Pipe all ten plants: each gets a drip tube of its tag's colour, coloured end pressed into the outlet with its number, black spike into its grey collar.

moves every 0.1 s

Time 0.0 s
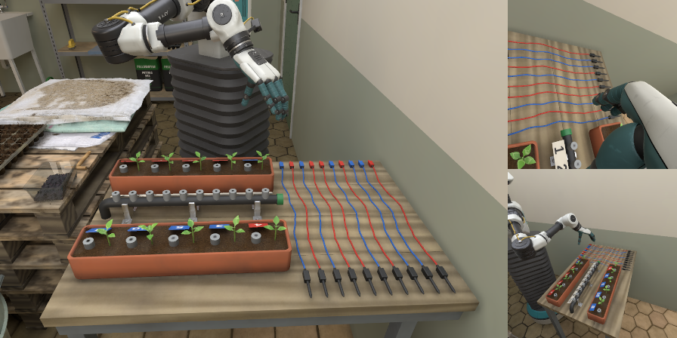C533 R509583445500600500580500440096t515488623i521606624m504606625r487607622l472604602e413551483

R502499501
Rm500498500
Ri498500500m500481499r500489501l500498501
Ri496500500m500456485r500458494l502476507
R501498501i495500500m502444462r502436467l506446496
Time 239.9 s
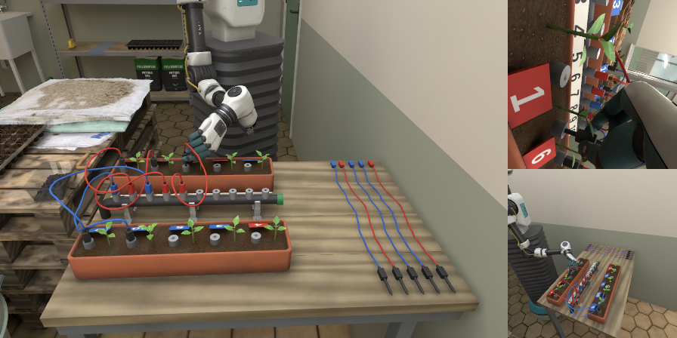C533 R456623453414550490514503401000t515536624i516557626m507545563r490543556l478542551e457598552

hold
hold
R500501501501500498500t503530487i506469485m500500501r500500501
R500498501501499495500t502517494i503483493m500498503r500500503l501498503
R499496501503499488500t500501499i500499498m499500506r500498507l501498506
R497496501504498480500t500496500i500505499m499499506r500498508l501498507
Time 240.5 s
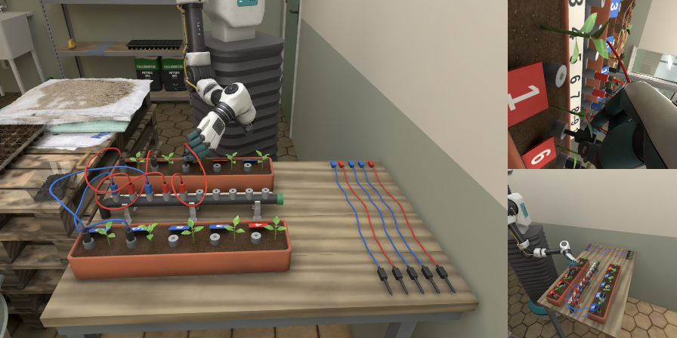C533 R456622453419557490515504401001t516535624i516558626m507544566r490542559l478540554e455598552

R496495501505497473500t499495500i499506499m500500505
R496493501505497470500i499505500m500500502r500499504l500499503
R496490500505497468500m500500502r500500503
R496489500506497467500t500500501i500500501m500500502r500500503
R496488500506496469500m500500502
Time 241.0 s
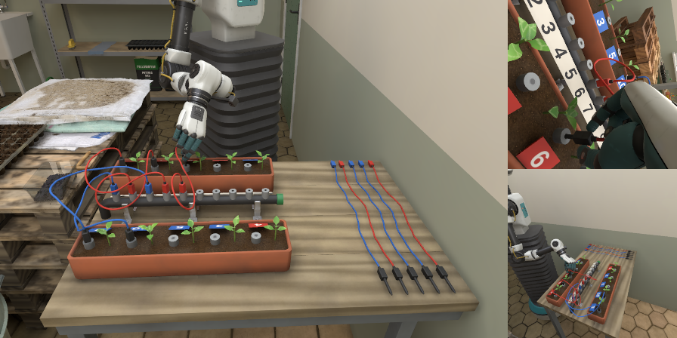C533 R455621453459591493522503403009t515530624i515564625m506544571r490540567l478539559e431594548

R496489500505497471500t500501500m500500502
R496490501505497474500m500500502r500500499
R497491501504498478500m500500502
R499494500503499485500m500500502
R501497500
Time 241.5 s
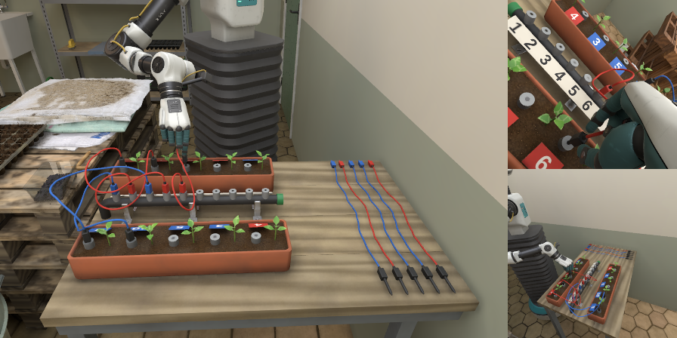C533 R454617454499600500528500404007t515531624i515563626m506544574r490540567l478539559e397571540

hold
hold
Rm500500499
hold
hold
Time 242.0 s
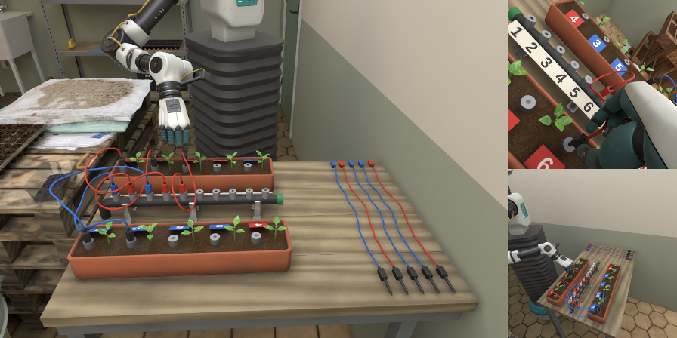C533 R455617454500600500528500404007t515531624i515563626m506544574r490540567l478539559e396569539

R501500499
hold
hold
hold
R501498500500506500500t500504500i500494500
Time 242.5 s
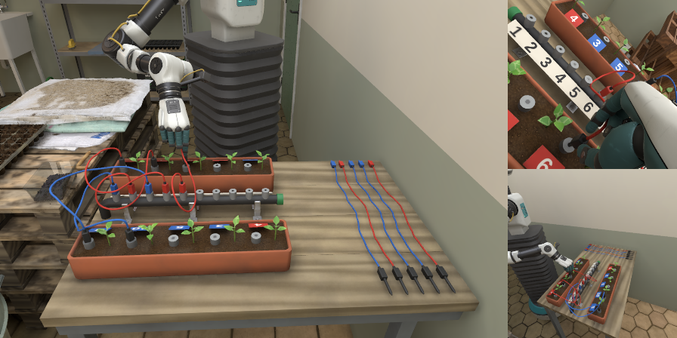C533 R455617453500600500528500404007t515531624i515563626m506544574r490540567l478539559e396570539

R501498499500511500500
R501498499500512500500t500504500i501494500
R501498500500510500500t500504500
R501499501t501507498i502491497m500500499r500500499
R501500500t500502500i500499500m500500501
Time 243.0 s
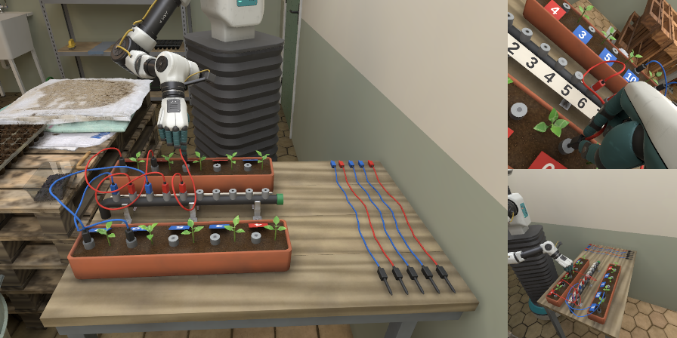C533 R455617453501600500512500401000t515537624i517555625m506544574r490540566l478539559e402576541

R500502500500500501500t501507498i501492497m500500499l501500499
R501503500t501514495i502485494m500500497r500500497l501500497
R501506501t502519492i503480491
R501509502t501511496i502488495m500500497r500500497
R500514502t501510497m500500497r500500497l501501497
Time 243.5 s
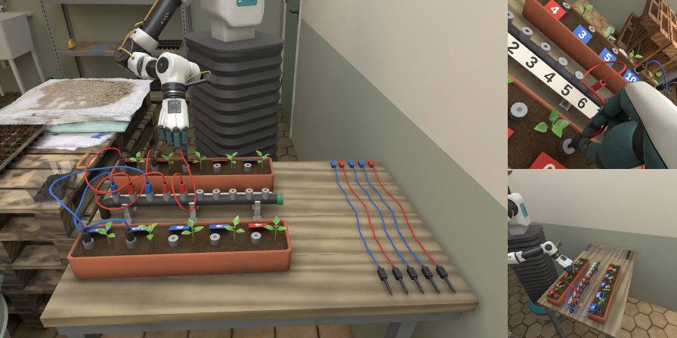C533 R455618453500600499512499401000t516538624i518553625m506544571r490540563l479539557e403578542

R500517502t500511496i501487495m500500497
R500515502t501512496i502486495m500500497r500500497
R499513502t501513495m500500497r500501497l500500498
R499511503t501513496m500500497l500500498
Rt501511496i502488495m500500497r500501497
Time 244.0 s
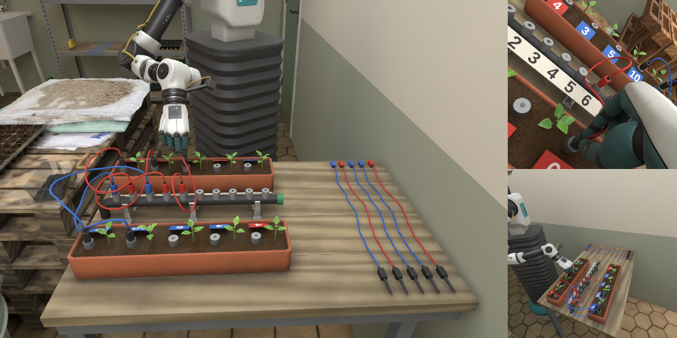C533 R455622453500600499512499401000t515538624i516553625m507544566r490541559l479540553e405580544

R499512503t501509497i502490496m500500497l500501499
Rt500507498i501492497r500501498l500501499
Rt501508498m500501498
Rt501512496i502487495r500501499l500501499
Rt501514495i502486494
R499510502t501509497i502491496m500500502r500500501l500500501
R499509502t500499499i500502499m500499504r500499504l501498506
R499506502501500500500t500493501i499510501m500499509r500500506l501498505
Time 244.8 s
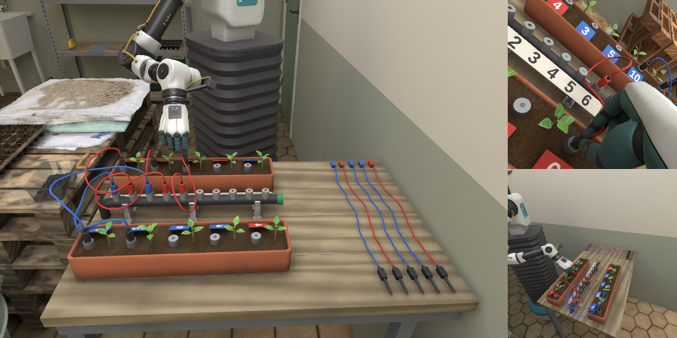C533 R455622453500600499512499401000t515538623i517554625m507545565r490542558l478541553e405580544

R500502501t500491502i499511501m500499506r500499504l500498507
R501494500t499491502i498512502m499500504
R502484499i499509501m499500503r500500502l500500502
R504474499499499501500t500499500i499505500r500500502l501500501
R507470501500497502500m500500502
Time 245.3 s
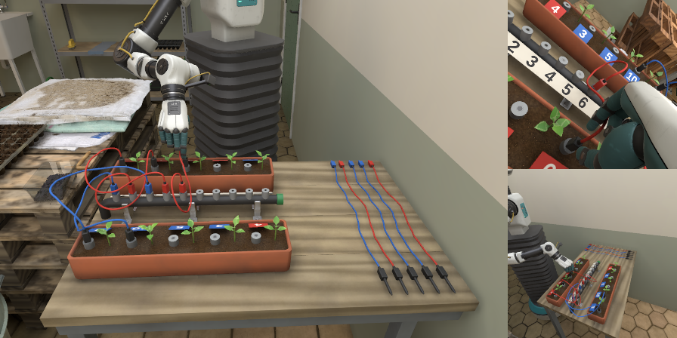C533 R455617453500600499512499401012t515529625i515567626m506544573r490541563l479539559e402577542

R514471503502494502500r500500502
R523475506504492500500t500501500i499499500
R533483509506489497500i500497500m500499500r500500502
R541490511507486494500r500499501
R546495513507484492500i500497500
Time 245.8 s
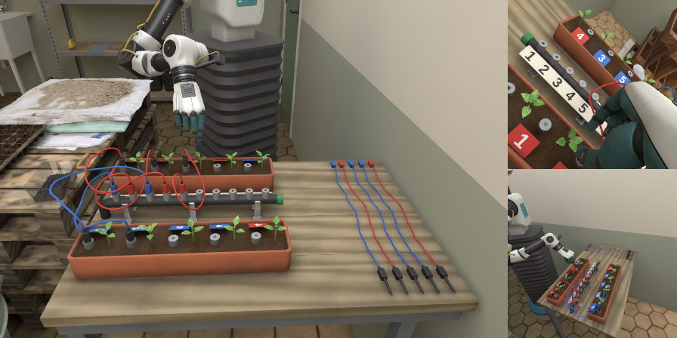C533 R468607457502600506529505404010t515530625i515565626m506543574r490541566l479539560e409579536

R548497513507483492500
R544498513507484492500i500499500
R539499511506485493500
R528499508504489495500
R519499506502493496500
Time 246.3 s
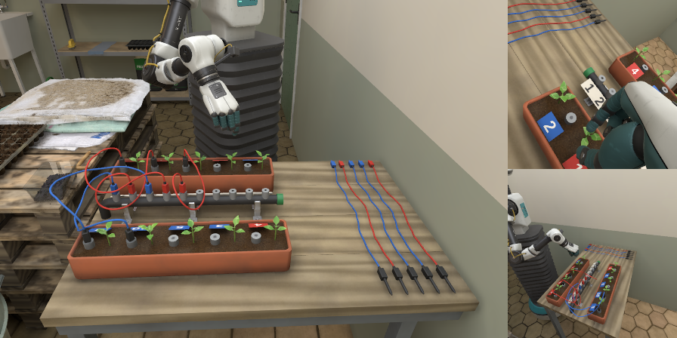C533 R488606463511598519554510416009t515530625i515564626m506543574r490540566l479539560e427588534

R509499504
hold
R501498500
hold
hold
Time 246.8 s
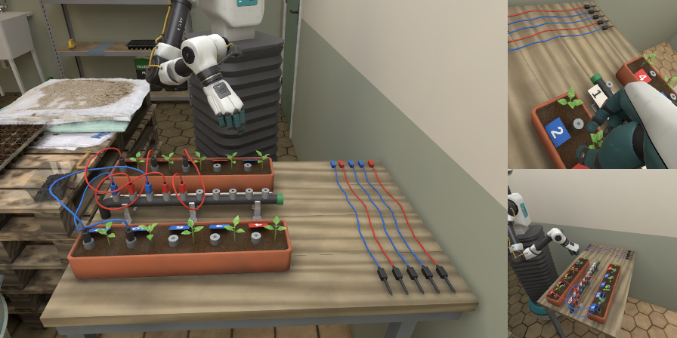C533 R491606464513597520556510418009t515530625i515564626m506543574r490540566l479539560e429588534

hold
hold
R501499502
hold
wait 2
B503498505
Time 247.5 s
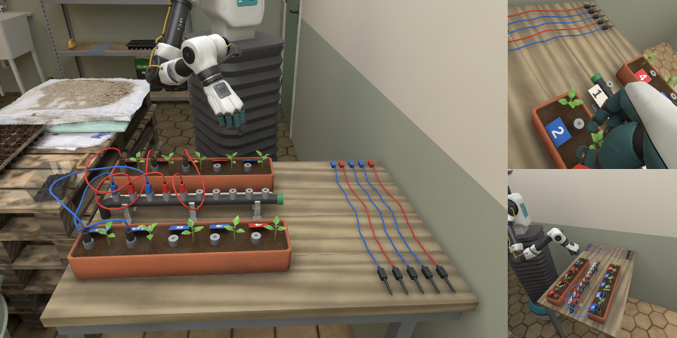C533 R491606464513597520556510418009t515530625i515564626m506543574r490540566l479539560e429589535

B511492519
B522485538
B529480551
B531479553
B525483543
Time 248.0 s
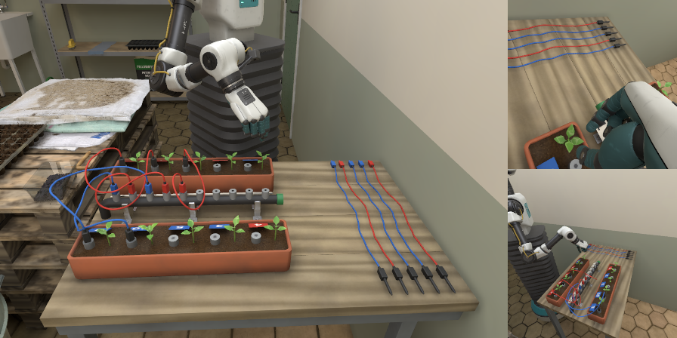C533 R508607451510597522566510426009t515530625i515564626m506543574r490540566l479539560e438588513

B514490524
hold
hold
hold
R500500498501500500500
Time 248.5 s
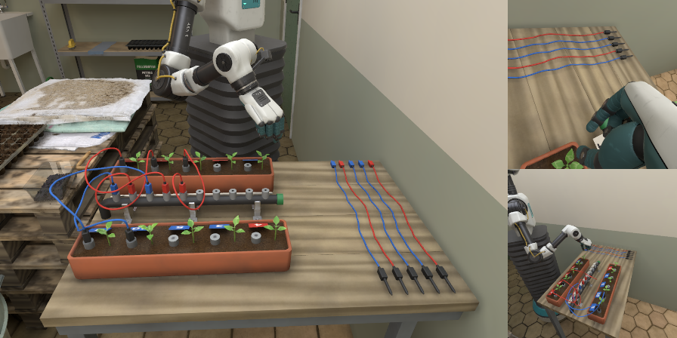C533 R514605451509597521569509429009t515530625i515564626m506543574r490540566l479539560e440589508

hold
hold
hold
hold
hold
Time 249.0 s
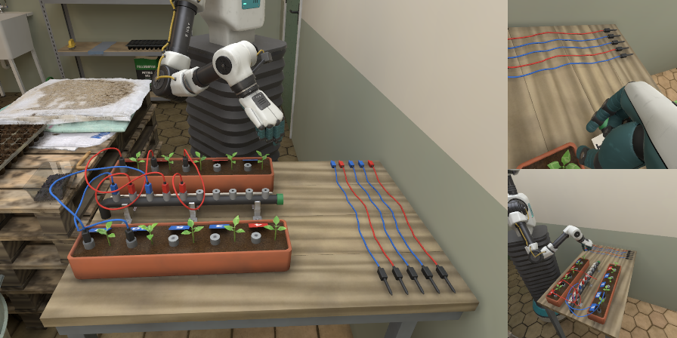C533 R514606448509597523569510429009t515530625i515564626m506543574r490540566l479539560e441588507

hold
R505499504501498499500
R511499506501496498500
R520500511503492497500
R529502516504489496500
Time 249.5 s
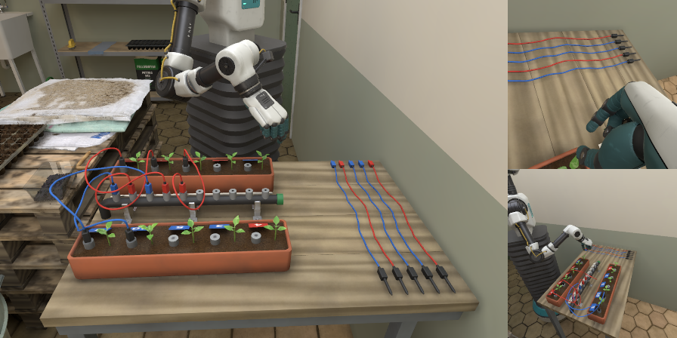C533 R518606451510596525574510433009t515530625i515564626m506543574r490540566l479539560e445590508

R537507519506486495500
R542511521507484494500
R542517521508483495500
R541522520508483495500
R539526519508483495500
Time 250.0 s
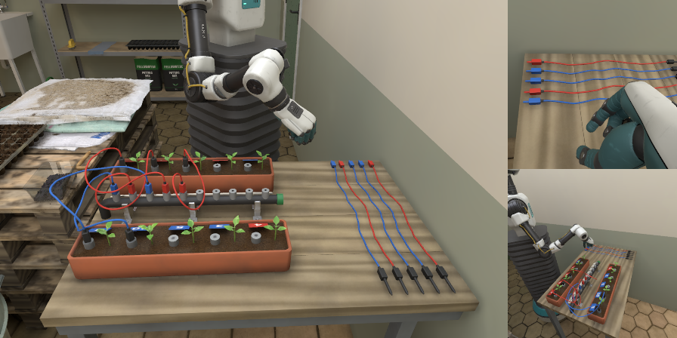C533 R538614462509591540590510458009t515530625i515564626m506543574r490540566l479539560e466593512

R538528518508484495500
R537528518507485495500
R537528518506486495500
R536528519505487495500
R534527518504488496500
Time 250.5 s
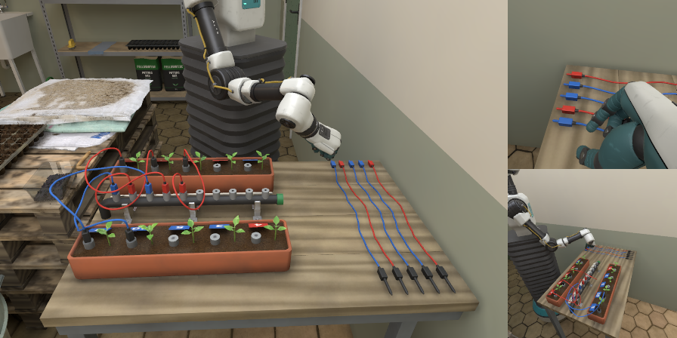C533 R557629471504584554599505485009t515530625i515564626m506543574r490540566l479539560e485589512

R530524515502490496500
R526520512501491496500
R518515509501494497500
R512509506500496498500
hold
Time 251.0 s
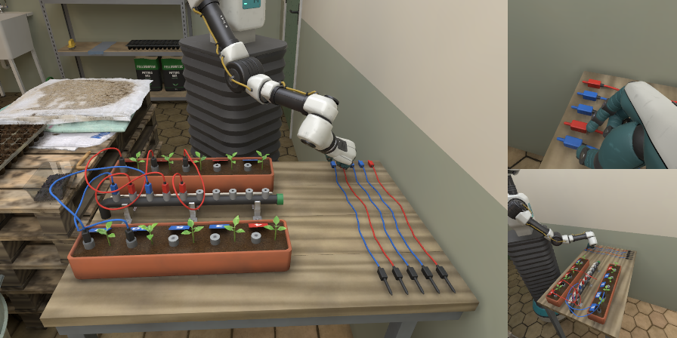C533 R569639477501582557600500499009t515530625i515564626m506543574r490540566l479539560e497581508

hold
hold
R500499501
hold
hold
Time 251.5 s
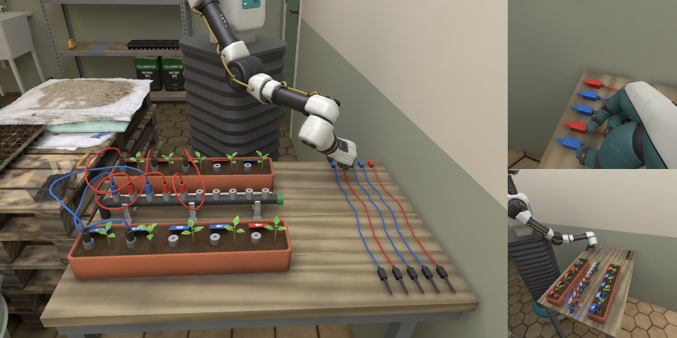C533 R569639477501583556600500499009t515530625i515564626m506543574r490540566l479539560e497581508

R500501504500499500500
R500504506
R500508509501498500500
R500510510501498500500
R501511510501498501500
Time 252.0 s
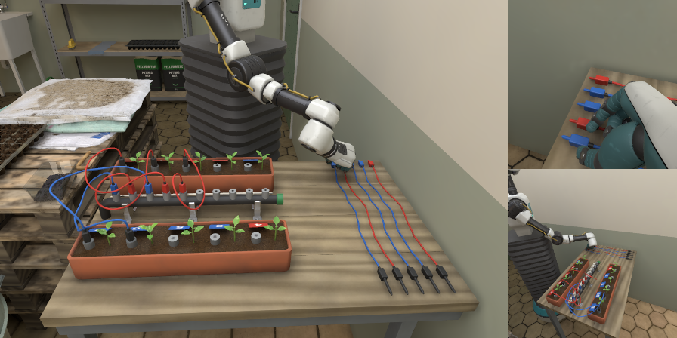C533 R569643480499582557600500502009t515530625i515564626m506543574r490540566l479539560e498580508

R500509509
R500506506
R500503504
R500501502
R500500502
hold
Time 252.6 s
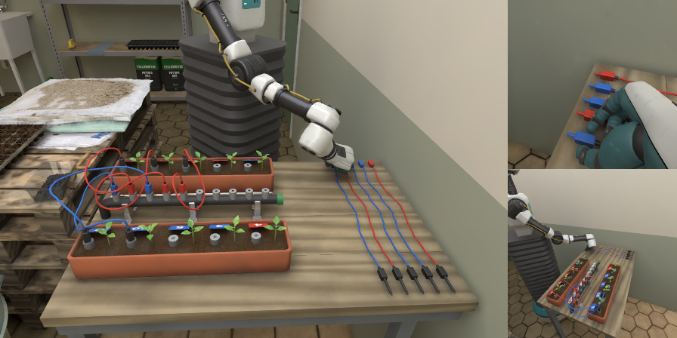C533 R569646482498582558600501503009t516530625i515564626m506543574r490540566l479539560e499580509

hold
Rt499506500i500494500
hold
Rt500507500i501494500
Rt499507499i501493500
Rt500509497i502492497
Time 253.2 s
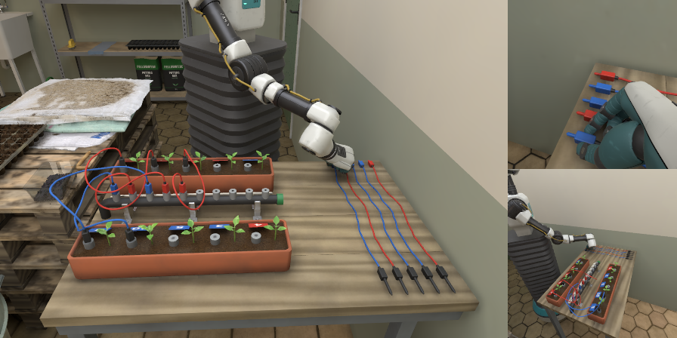C533 R569646482498582558600501503002t516534626i516558627m506543574r490540566l479539560e499580509

Rt501521492i504480491m500500498r500500498l500501498
Rt503532485i506470483m500500497r500500497l501500497
Rt503534483i505468482m500500497
Rm500500497r500500497l501500497
Rm500500497r500500497
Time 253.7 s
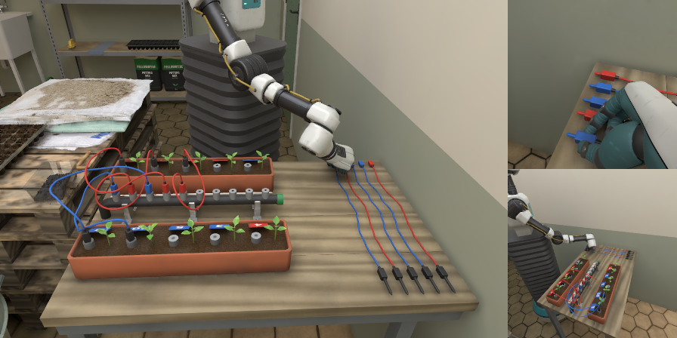C533 R569646482498582558600501503000t516536624i516557625m506543570r491540562l480539556e499580509

Rm500500497l500500497
R500497501t504533484m500500497r499500497l500500498
R500494501
R500488502t504530486i506471485m500500497r500501497l500501498
R500479502t503522491i504479491m500500497
